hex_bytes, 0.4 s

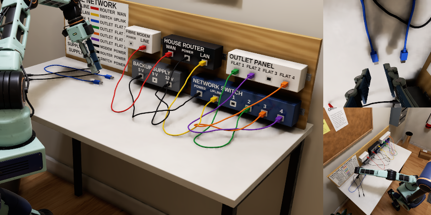R -245 618 1772, 39 91 -13, 30 0 95, 32. Base. Camera 1492, 2 41 91, 100 -4 0

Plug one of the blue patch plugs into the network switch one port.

82D809861800800800C4C800800800
